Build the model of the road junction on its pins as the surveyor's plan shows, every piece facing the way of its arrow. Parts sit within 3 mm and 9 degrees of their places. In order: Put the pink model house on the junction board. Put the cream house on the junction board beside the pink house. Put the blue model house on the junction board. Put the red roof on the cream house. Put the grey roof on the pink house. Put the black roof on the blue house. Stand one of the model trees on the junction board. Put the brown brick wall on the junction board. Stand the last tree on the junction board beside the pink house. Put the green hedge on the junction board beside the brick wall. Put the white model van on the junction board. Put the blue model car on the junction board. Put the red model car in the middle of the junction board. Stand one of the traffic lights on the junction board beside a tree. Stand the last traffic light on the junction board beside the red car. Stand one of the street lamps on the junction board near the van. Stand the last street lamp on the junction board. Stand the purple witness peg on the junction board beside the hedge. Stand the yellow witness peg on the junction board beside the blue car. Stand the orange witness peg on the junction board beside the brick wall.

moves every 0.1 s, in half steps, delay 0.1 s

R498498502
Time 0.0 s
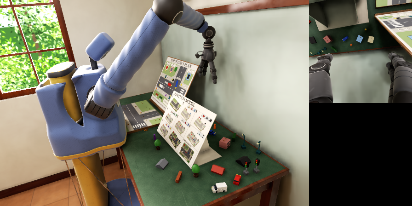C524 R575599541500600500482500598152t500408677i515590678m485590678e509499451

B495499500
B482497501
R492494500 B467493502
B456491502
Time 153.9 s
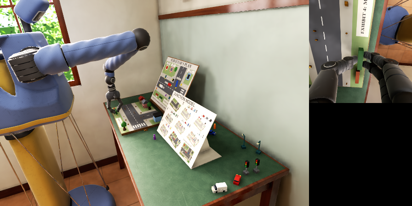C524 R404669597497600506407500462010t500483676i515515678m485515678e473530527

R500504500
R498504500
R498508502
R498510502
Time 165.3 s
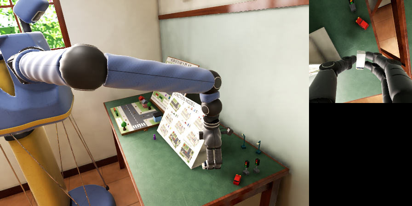C524 R543652411503600501494501400020t500479676i515522678m485521678e447530368

R438442604504522500500
R444450612504522500500
R443458616502522500500e518484521
R445464618502522500500e528480532
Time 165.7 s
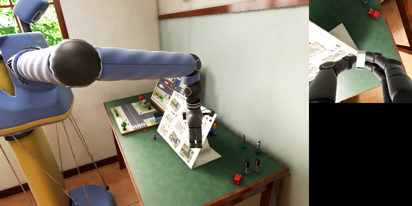C524 R531639432505600502479504402020t500479676i515522678m485521678e445527366

R447468622502522500500e533484539
R447474622502520502500e539488545
R445480622502518502500e544472557
R445484620502518500500e543460563
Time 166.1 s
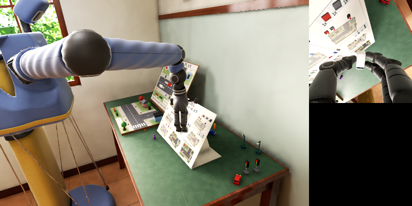C524 R521633457506600502464504407020t500479676i515522678m485521678e451523373

R443488622500520500500e545468566
R439492620500518502500e547486568
R437496620502516502500e547492572
R437498618502516502500e547494576
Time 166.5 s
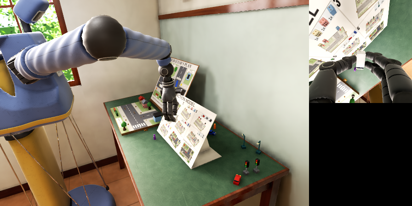C524 R509631482507600501452504412020t500479676i515522678m485521678e461515388

R435502616502516502500e546496582
R433504617500516502500e545474598
R431506613500516500500e540466605
R429508613500516500500e538480603
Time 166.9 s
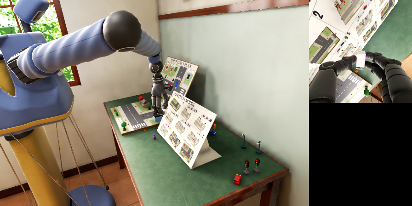C524 R496632506506600501442504419020t500479676i515522678m485521678e471512407

R428514611502516502500e537504601
R428516611502514502500e536514607
R428516609502514502500e532518611
R428518609500514502500e528516612
